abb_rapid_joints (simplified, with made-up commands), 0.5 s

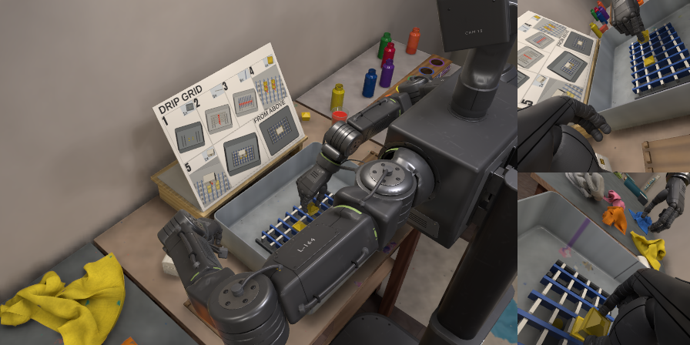R joints 49 30 -85 121 46 -58 9, 324 53 109, 0 0 -100, 17 98 0, 15, tips 13 20 105, 12 57 105, 6 38 53, -9 35 47, -18 35 43. L joints 88 94 -112 114 113 -42 -58, 375 352 162, 0 -1 -100, -50 87 -1, 44, tips 12 -11 105, 20 -67 105, 5 -67 106, -8 -34 56, -18 -33 50. Torso joints 804. Base. Camera -168 754 1060, 50 -51 -70, -71 -70 0
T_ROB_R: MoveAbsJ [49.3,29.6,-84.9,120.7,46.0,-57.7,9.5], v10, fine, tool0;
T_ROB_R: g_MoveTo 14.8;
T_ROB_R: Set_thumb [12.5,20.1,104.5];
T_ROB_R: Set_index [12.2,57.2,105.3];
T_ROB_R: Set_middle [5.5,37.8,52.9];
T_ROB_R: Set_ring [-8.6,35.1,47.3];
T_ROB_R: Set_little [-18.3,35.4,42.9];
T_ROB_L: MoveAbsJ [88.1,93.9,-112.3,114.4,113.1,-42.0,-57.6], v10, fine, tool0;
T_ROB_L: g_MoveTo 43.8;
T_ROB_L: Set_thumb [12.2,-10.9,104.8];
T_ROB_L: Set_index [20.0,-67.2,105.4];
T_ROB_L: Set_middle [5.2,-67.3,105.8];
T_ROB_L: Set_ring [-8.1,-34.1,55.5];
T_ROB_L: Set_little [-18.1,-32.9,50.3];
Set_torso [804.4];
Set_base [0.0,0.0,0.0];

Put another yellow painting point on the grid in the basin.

T_ROB_R: MoveAbsJ [48.0,25.0,-90.0,112.2,49.5,-51.2,-2.5], v150, fine, tool0;
T_ROB_R: g_MoveTo 0.4;
T_ROB_R: Set_thumb [13.6,28.7,103.0];
T_ROB_R: Set_index [13.4,48.1,103.2];
T_ROB_R: Set_middle [5.5,37.3,53.6];
T_ROB_R: Set_ring [-8.3,34.8,47.5];
T_ROB_R: Set_little [-18.0,35.4,42.8];
T_ROB_L: MoveAbsJ [88.1,93.9,-112.3,114.4,113.1,-41.9,-57.5], v10, fine, tool0;
T_ROB_L: g_MoveTo 43.7;
T_ROB_L: Set_thumb [12.2,-10.8,104.8];
T_ROB_L: Set_index [20.0,-67.4,105.4];
T_ROB_L: Set_middle [5.2,-67.4,105.7];
T_ROB_L: Set_ring [-8.1,-34.1,55.0];
T_ROB_L: Set_little [-17.9,-32.9,50.4];
